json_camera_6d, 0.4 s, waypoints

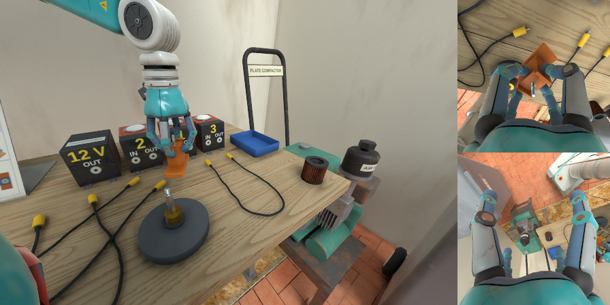R 419 -138 -38, 0 88 47, -81 -28 52, 126, tips 0 -73 123, 72 0 123, 0 72 123, -72 0 123. L -121 -11 345, 0 88 47, -9 -47 88, 38, tips 0 25 122, 18 0 122, 0 -26 122, -19 0 122. Base. Head 36 28. Camera 276, 0 -88 -47
{"right": {"position": [0.419, -0.138, -0.038], "rotation": [-0.586, 0.380, -0.715, -0.810, -0.276, 0.517], "gripper": 0.126, "thumb": [0.000, -0.073, 0.123], "index": [0.072, 0.000, 0.123], "middle": [0.000, 0.072, 0.123], "ring": [-0.072, 0.000, 0.123]}, "left": {"position": [-0.121, -0.011, 0.345], "rotation": [-0.996, 0.041, -0.078, -0.088, -0.472, 0.877], "gripper": 0.038, "thumb": [0.000, 0.025, 0.122], "index": [0.018, 0.000, 0.122], "middle": [0.000, -0.026, 0.122], "ring": [-0.019, 0.000, 0.122]}, "base": [0.000, 0.000, 0.000], "head": [0.627, 0.489]}

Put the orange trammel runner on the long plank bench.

{"right": {"position": [0.419, -0.138, -0.039], "rotation": [-0.586, 0.379, -0.716, -0.810, -0.276, 0.517], "gripper": 0.126, "thumb": [0.000, -0.073, 0.123], "index": [0.072, 0.000, 0.123], "middle": [0.000, 0.072, 0.123], "ring": [-0.072, 0.000, 0.123]}, "left": {"position": [-0.109, 0.003, 0.344], "rotation": [-0.996, 0.045, -0.078, -0.090, -0.472, 0.877], "gripper": 0.023, "thumb": [0.000, 0.004, 0.112], "index": [-0.011, 0.000, 0.103], "middle": [0.000, 0.002, 0.107], "ring": [0.011, 0.000, 0.103]}, "base": [0.000, 0.000, 0.000], "head": [0.627, 0.488]}
